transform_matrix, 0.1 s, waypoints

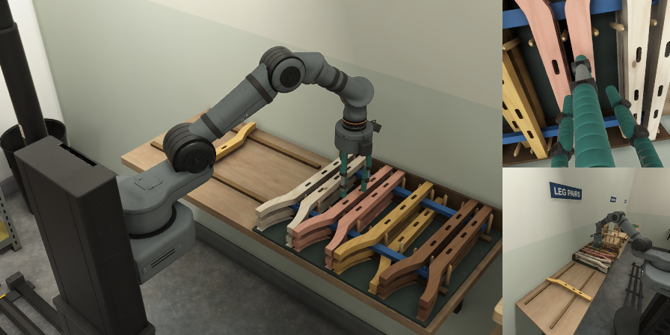R 627 -188 125, -1 0 -100, -57 82 1, 58. Base. Camera -531 -949 1159, 58 58 -57, 68 -73 -5
matrix: -0.821 -0.571 -0.012 0.627 -0.571 0.821 0.000 -0.188 0.010 0.007 -1.000 0.125; gripper: 0.058
base: 0.000 0.000 0.000

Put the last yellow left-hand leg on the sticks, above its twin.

matrix: -0.611 -0.791 -0.020 0.626 -0.792 0.611 0.002 -0.124 0.010 0.017 -1.000 0.126
